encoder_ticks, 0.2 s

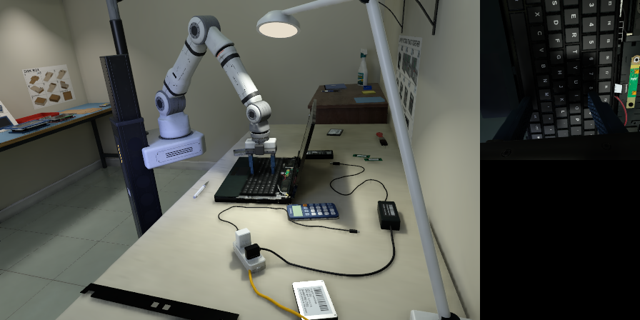R joints 73 40 107 0 33 -120, 210 -499 40, 0 0 -100, 72 -69 0, 68. Torso joints 454. Base. Camera -404 -1427 505, 46 82 -35, 85 -52 -9
2881,2509,3263,2048,2420,687,68,454,0,0,2048

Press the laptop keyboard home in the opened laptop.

2880,2510,3262,2048,2419,688,68,454,0,0,2048
